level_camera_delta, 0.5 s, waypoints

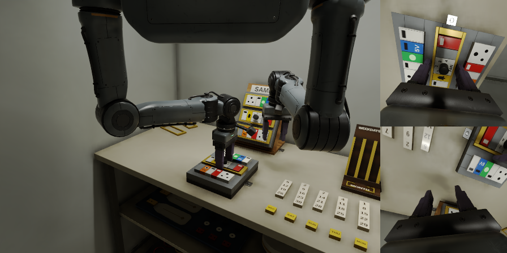R 310 368 863, 0 100 0, -100 0 10, 55. L 122 438 808, 0 100 1, -58 0 -81, 62. Base. Camera 500, 0 35 94, 100 1 0

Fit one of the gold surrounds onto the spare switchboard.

R500500500 L500495500500500500487 B500500500
